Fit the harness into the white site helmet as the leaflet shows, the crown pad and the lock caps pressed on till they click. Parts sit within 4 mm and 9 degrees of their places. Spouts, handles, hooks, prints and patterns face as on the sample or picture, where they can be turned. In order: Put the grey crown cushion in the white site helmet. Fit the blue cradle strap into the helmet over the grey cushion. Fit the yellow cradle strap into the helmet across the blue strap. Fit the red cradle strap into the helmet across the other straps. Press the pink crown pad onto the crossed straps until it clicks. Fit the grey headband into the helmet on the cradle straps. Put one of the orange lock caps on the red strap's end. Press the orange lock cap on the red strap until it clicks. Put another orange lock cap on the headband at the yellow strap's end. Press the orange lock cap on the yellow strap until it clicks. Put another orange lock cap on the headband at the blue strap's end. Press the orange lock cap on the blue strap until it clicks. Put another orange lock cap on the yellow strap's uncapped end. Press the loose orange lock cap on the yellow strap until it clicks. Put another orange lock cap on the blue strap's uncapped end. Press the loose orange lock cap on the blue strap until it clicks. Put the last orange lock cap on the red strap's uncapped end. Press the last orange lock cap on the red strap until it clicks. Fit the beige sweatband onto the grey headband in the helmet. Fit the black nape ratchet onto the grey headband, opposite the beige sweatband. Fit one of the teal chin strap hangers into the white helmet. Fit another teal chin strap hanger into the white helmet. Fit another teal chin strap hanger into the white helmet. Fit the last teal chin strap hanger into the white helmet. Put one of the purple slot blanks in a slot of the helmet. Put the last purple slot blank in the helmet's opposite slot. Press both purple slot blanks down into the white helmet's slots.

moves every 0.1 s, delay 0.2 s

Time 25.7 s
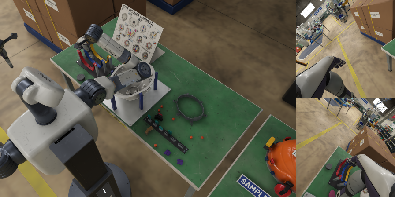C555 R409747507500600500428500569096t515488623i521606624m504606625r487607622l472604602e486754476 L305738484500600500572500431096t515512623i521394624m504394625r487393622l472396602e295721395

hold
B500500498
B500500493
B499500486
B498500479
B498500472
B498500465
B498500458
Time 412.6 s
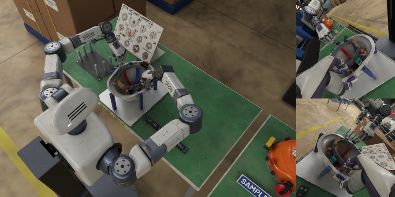C555 R497777471500600500430500571033t515523624i524571625m506571626r490541566l479539560e541714379 L450776518500600500429500571034t515478624i524428626m506428625r490460566l479461559e375726486

R535480465500503500500e522485460 L453478526500495500500
R538483462500503500500 L449482529500494500500
R539486461500503500500 L448486529500494500500
R539488460500503500500 L448488529500494500500
R540489460499503500500e514497453 L448488529500494500500
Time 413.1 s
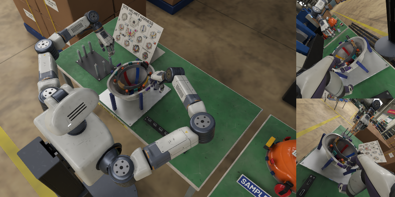C555 R511766457500600500434500575045t515517624i524577625m506577626r490541566l479539560e550707363 L431765528500600500424500565044t515483624i524423626m506424625r490460566l479461559e366720484

R540490460499503500500e511496454 L450488529500495501500
R540490461499503500500e508496456 L452489528500495501500
R538490462500503500500e506500457 L462491522500496501500
R536491464500503500500e503499461 L473494515500497501500
R529493471499502500500e502501471 L486497508
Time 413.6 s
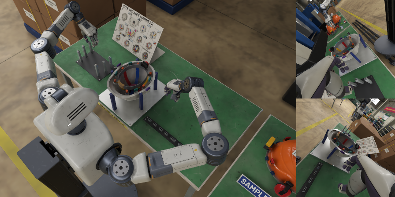C555 R531760438500600500438500578045t515517624i524577625m506577626r490541566l479539560e558706340 L406759542501600500418501557044t515483624i524423626m506424625r490460566l479461559e364717483

R520495480499502500500e501502481
R511497490e500499489 L500500501500500500500
Re500501497
hold
hold
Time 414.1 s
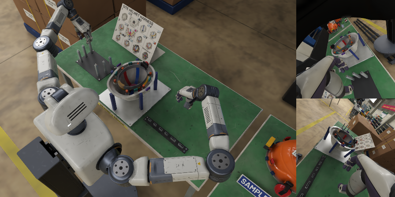C555 R543757426500600500441500581045t515517624i524577625m506577626r490541566l479539560e559706327 L399757545500600500417500555044t515483624i524423626m506424625r490460566l479461559e367716484

hold
hold
hold
hold
hold
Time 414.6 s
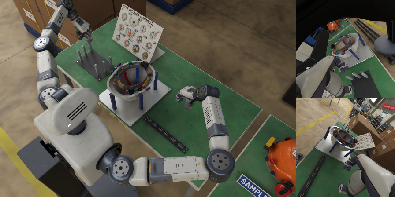C555 R544757426500600500441501581045t515517624i524577625m506577626r490541566l479539560e559707327 L399757546500600500417500555044t515483624i524423626m506424625r490460566l479461559e367716484

hold
hold
hold
hold
hold
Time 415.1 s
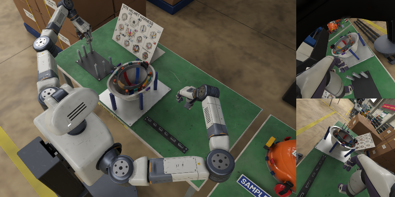C555 R543757426501600500441501581045t515517624i524577625m506577626r490541566l479539560e559707327 L399757546500600500417500555044t515483624i524423626m506424625r490460566l479461559e367716484

done
